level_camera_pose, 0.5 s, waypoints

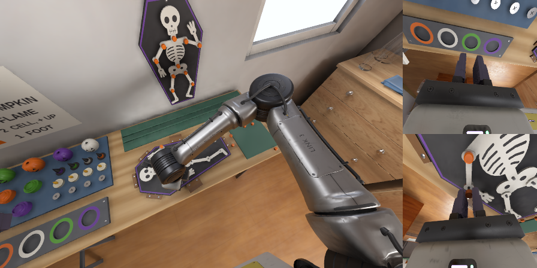R -89 530 103, 0 100 0, 11 0 99, 13. L -519 410 -34, 0 100 0, 91 0 41, 18. Camera 589, 0 87 49, 100 0 0
R478632276500600500511500599013 L370603241500600500591500541018

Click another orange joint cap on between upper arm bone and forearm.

R478635275500600498511502599000
